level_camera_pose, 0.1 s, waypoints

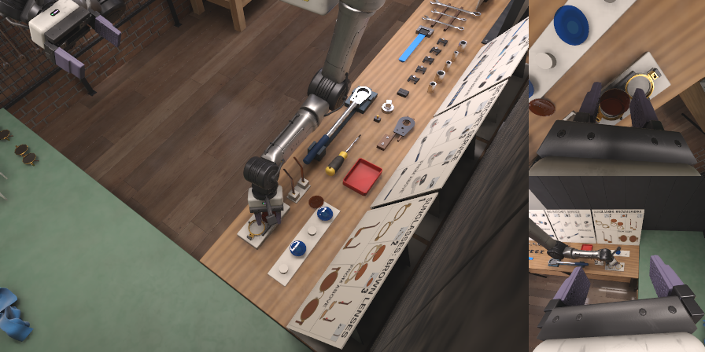R -368 440 587, 76 51 -41, -44 -7 -90, 94. L -98 1004 504, 1 96 -28, -100 1 -2, 47. Camera 1070, -9 84 54, 99 11 0
R408610397576551459456493410094 L476751376501596472400501498047

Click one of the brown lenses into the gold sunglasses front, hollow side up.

L475752383496597475401500513042
